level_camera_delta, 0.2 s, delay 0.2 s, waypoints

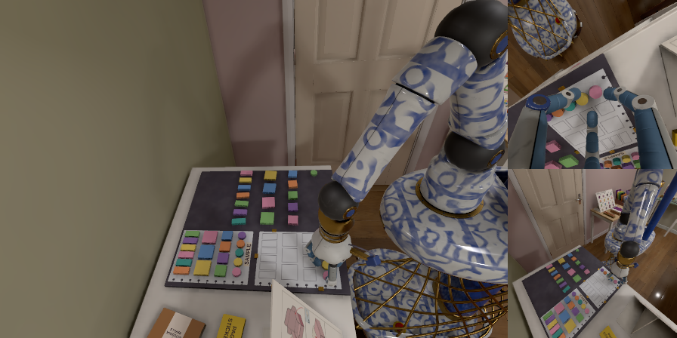R 111 672 352, -1 100 0, -91 -1 -42, 39, tips 0 -28 146, 24 14 146, -23 13 146. Base. Camera 715, -7 68 73, 99 11 0

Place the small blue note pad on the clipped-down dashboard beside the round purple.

R490492561500499500504t500498500i502501500m498501500 B500500500
